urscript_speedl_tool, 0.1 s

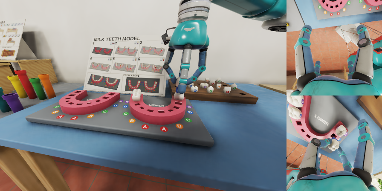R 104 63 254, -1 100 1, 94 1 -34, 18, tips 0 -17 123, 76 0 122, 0 15 123, -75 0 122. L -229 -116 139, 0 100 0, 88 0 48, 126, tips 0 73 123, 73 0 123, 0 -73 123, -73 0 123. Base. Head -29 23. Camera 975, 0 39 92, 100 0 0

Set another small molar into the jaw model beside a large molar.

speedl(in_tool([-0.022, 0.014, 0.073, 0.04, -0.11, -0.01]), a=5) # right
rq_move(249) # right
set_thumb([0.000, 0.000, 0.000]) # right
set_index([0.000, 0.000, 0.000]) # right
set_middle([0.000, 0.000, 0.000]) # right
set_ring([0.000, 0.000, 0.000]) # right
speedl(in_tool([0.000, 0.000, 0.000, 0.00, 0.00, 0.00]), a=5) # left
rq_move(0) # left
set_thumb([0.000, 0.000, 0.000]) # left
set_index([0.000, 0.000, 0.000]) # left
set_middle([0.000, 0.000, 0.000]) # left
set_ring([0.000, 0.000, 0.000]) # left
set_base([0.000, 0.000, 0.00])
set_head([0.00, 0.00])
